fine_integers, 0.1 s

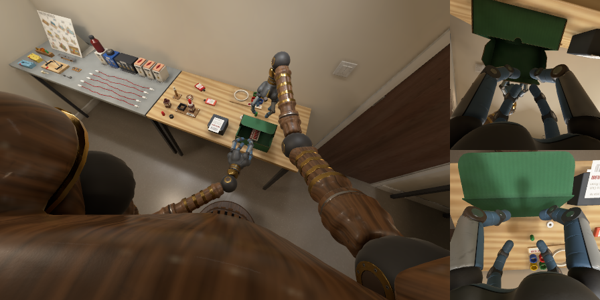R 770 -37 219, -18 5 -98, 79 60 -11, 88, tips 0 -54 179, 54 0 179, 0 54 179, -54 0 178. L 541 15 165, 97 -11 -22, -11 58 -81, 36, tips 0 28 179, 27 0 179, 0 -27 179, -28 0 179. Base. Camera 96 18 944, 43 12 -90, 27 -96 0
77024,-3685,21939,-13320,-26383,471,8819,0,-5355,17900,5377,-40,17943,4,5425,17927,-5384,1,17847,54071,1464,16499,-7718,16886,-7721,3574,0,2791,17883,2730,-10,17854,-21,-2743,17871,-2765,4,17872,0,0,0

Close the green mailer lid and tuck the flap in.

76077,-3978,21861,-13215,-26161,641,8851,0,-5428,17894,5412,-60,17945,-47,5495,17933,-5390,1,17841,53957,1637,16416,-7978,16900,-7821,3596,0,2760,17868,2710,-11,17901,-14,-2775,17875,-2831,-30,17935,7,-1,5
